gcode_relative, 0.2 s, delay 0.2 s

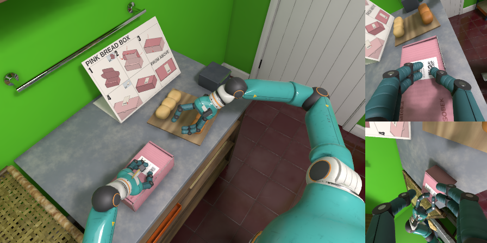R 574 -196 166, 50 63 -60, -63 -20 -75, 40, tips 0 -29 145, 12 28 147, -12 28 146. L 578 -6 91, 16 -74 -65, -93 10 -35, 14, tips 0 17 146, 12 -14 147, -12 -15 147. Base. Camera 224 245 916, 37 -48 -79, -79 -61 0

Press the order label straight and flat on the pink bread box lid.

T1 G91 G1 X0.0 Y0.0 Z0.0 A0.0 B0.0 C0.0 S40.1
T2 G91 G1 X-0.3 Y0.4 Z1.0 A0.0 B0.0 C0.0 S13.5
